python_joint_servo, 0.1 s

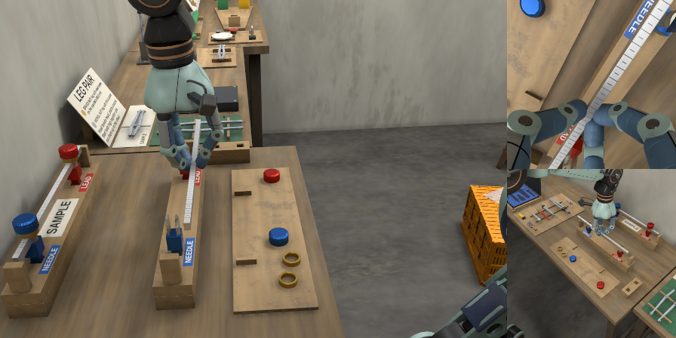R joints 14 36 70 2 68 -3, 555 -143 129, -6 1 -100, 97 -21 -6, 4, tips 0 -13 147, 7 6 146, -6 6 146. Torso joints 218. Camera 617 491 477, -21 -84 -50, -97 26 -3
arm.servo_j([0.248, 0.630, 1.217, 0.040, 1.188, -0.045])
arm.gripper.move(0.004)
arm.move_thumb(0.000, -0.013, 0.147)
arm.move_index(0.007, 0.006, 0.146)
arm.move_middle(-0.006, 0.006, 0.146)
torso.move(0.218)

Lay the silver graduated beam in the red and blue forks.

arm.servo_j([0.243, 0.707, 1.051, 0.040, 1.293, -0.038])
arm.gripper.move(0.000)
arm.move_thumb(0.000, -0.002, 0.142)
arm.move_index(-0.001, -0.001, 0.141)
arm.move_middle(0.002, -0.001, 0.140)
